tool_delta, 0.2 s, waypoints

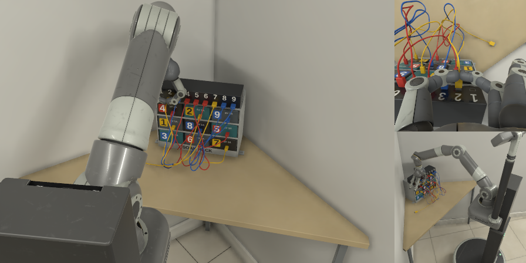R -117 711 1160, 2 100 -6, -97 4 24, 0, tips 0 -13 158, 30 115 166, 0 7 160, -30 115 165. Base. Camera 955, 0 59 81, 100 1 0

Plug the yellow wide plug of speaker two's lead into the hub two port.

R497500499501499499501t500503498i500504497m500495497r500501499 B500500500
